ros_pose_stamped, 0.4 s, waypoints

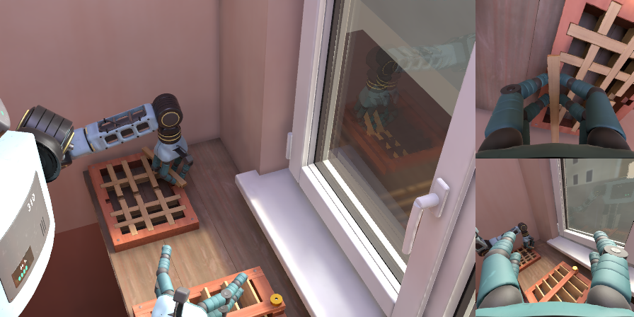R 447 -50 1220, 16 98 -7, 98 -17 -13, 112, tips 19 -66 131, 19 66 131, -19 66 131, -19 -66 131. L 247 541 854, 1 1 -100, -68 -73 -1, 9, tips 19 11 130, 19 -14 130, -19 -13 130, -19 12 130. Base. Camera 590 -692 2076, -10 73 -67, 99 15 1
right_pose: {position: {x: 0.4470, y: -0.0497, z: 1.2201}, orientation: {x: -0.589, y: -0.434, z: -0.490, w: 0.474}}
right_gripper: {position: 0.1117}
right_thumb: {thumb_x: 0.0186, thumb_y: -0.0658, thumb_z: 0.1312}
right_index: {index_x: 0.0186, index_y: 0.0657, index_z: 0.1312}
right_middle: {middle_x: -0.0186, middle_y: 0.0657, middle_z: 0.1312}
right_ring: {ring_x: -0.0186, ring_y: -0.0657, ring_z: 0.1312}
left_pose: {position: {x: 0.2467, y: 0.5413, z: 0.8535}, orientation: {x: -0.931, y: 0.366, z: -0.001, w: 0.006}}
left_gripper: {position: 0.0088}
left_thumb: {thumb_x: 0.0186, thumb_y: 0.0114, thumb_z: 0.1297}
left_index: {index_x: 0.0186, index_y: -0.0136, index_z: 0.1302}
left_middle: {middle_x: -0.0186, middle_y: -0.0128, middle_z: 0.1304}
left_ring: {ring_x: -0.0186, ring_y: 0.0122, ring_z: 0.1301}
base: {forward: 0.0000, left: 0.0000, turn_left: 0.000}

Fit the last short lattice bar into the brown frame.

right_pose: {position: {x: 0.4475, y: -0.0500, z: 1.2198}, orientation: {x: -0.589, y: -0.434, z: -0.490, w: 0.474}}
left_pose: {position: {x: 0.2062, y: 0.5262, z: 0.8507}, orientation: {x: -0.999, y: -0.053, z: 0.004, w: 0.007}}
left_gripper: {position: 0.0000}
left_thumb: {thumb_x: 0.0186, thumb_y: -0.0179, thumb_z: 0.1112}
left_index: {index_x: 0.0186, index_y: 0.0294, index_z: 0.0964}
left_middle: {middle_x: -0.0186, middle_y: 0.0292, middle_z: 0.0958}
left_ring: {ring_x: -0.0186, ring_y: -0.0290, ring_z: 0.0974}
base: {forward: 0.0002, left: 0.0000, turn_left: 0.000}
